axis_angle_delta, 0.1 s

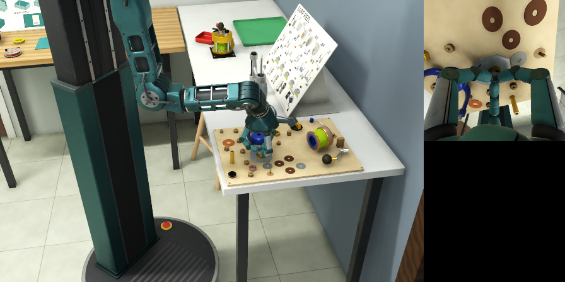R 353 203 26, 0 -1 -100, -13 -99 1, 15, tips 0 -15 136, 15 9 136, -13 8 136. Base. Camera 910 -818 883, -48 66 -57, 82 57 -3

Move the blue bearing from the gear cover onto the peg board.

position: -0.2 -0.2 1.5; rotation: 0.00 -0.24 0.97 2.1; gripper: 0.1; thumb: 0.0 0.2 -0.1; index: -0.4 -0.2 -0.2; middle: 0.4 -0.2 -0.2
base: 0.0 0.0 0.0
